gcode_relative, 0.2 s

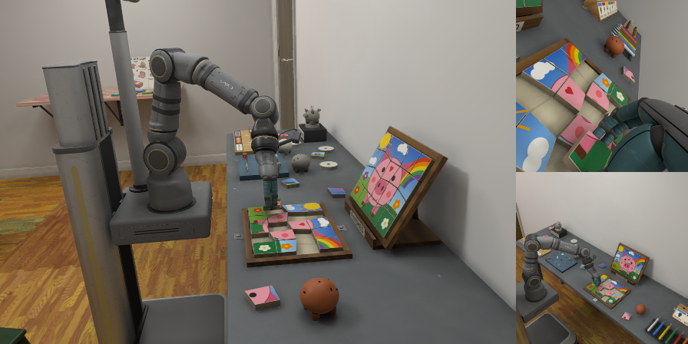R 342 -302 48, 1 1 -100, -16 -99 -1, 38, tips 13 13 105, 20 63 105, 6 64 105. Base. Camera 259 -1147 420, 6 94 -33, 100 -8 -5

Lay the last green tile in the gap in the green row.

G91 G1 X-4.6 Y-16.9 Z-0.6 A0.3 B0.4 C14.8 S23.1
